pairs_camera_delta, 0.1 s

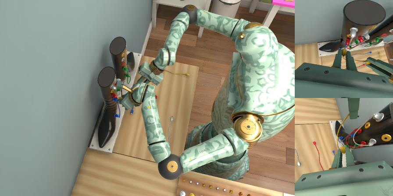R -42 -54 1377, -61 60 52, -79 -51 -33, 12. L -109 4 1301, -49 10 87, 57 -72 40, 14. Base. Camera 1459, 2 -48 -88

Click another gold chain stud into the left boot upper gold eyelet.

R: position x=-2 y=-29 z=-19 rotation rx=-12.6 ry=+16.1 rz=+10.9 grip=-12 | L: position x=-11 y=+4 z=-2 rotation rx=+0.0 ry=+0.0 rz=+0.1 grip=-13
